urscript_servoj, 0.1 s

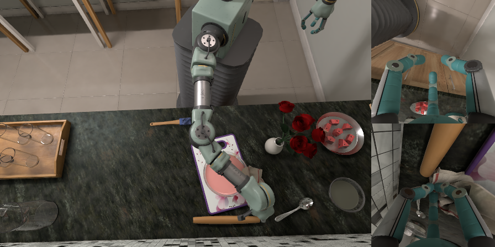R joints 79 68 -82 56 -112 76 26, 555 -651 943, 37 -6 -93, -44 87 -23, 1, tips 0 -6 147, 7 6 147, -9 6 145. L joints 101 54 -82 122 -120 125 105, 399 247 1076, 0 0 -100, 20 98 0, 35, tips 0 26 147, 22 -13 146, -22 -13 146. Torso joints 384. Base. Camera 289 -759 1899, -21 29 -93, 87 49 -4
servoj([1.3854, 1.1929, -1.4240, 0.9716, -1.9582, 1.3282, 0.4613]) # right
rq_move(252) # right
set_thumb([0.000, -0.006, 0.147]) # right
set_index([0.007, 0.006, 0.147]) # right
set_middle([-0.009, 0.006, 0.145]) # right
servoj([1.7545, 0.9411, -1.4324, 2.1344, -2.0929, 2.1804, 1.8300]) # left
rq_move(191) # left
set_thumb([0.000, 0.026, 0.147]) # left
set_index([0.022, -0.013, 0.146]) # left
set_middle([-0.022, -0.013, 0.146]) # left
set_torso([0.384])
set_base([0.000, 0.000, 0.0000])

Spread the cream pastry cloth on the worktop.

servoj([1.3914, 1.1624, -1.4237, 0.9248, -1.9563, 1.3305, 0.4397]) # right
rq_move(202) # right
set_thumb([0.000, 0.020, 0.128]) # right
set_index([-0.025, -0.014, 0.118]) # right
set_middle([0.018, -0.010, 0.123]) # right
servoj([1.7543, 0.9405, -1.4331, 2.1323, -2.0932, 2.1801, 1.8287]) # left
set_thumb([0.000, 0.026, 0.146]) # left
set_index([0.022, -0.012, 0.147]) # left
set_middle([-0.022, -0.013, 0.147]) # left
set_base([0.000, 0.000, 0.0001])
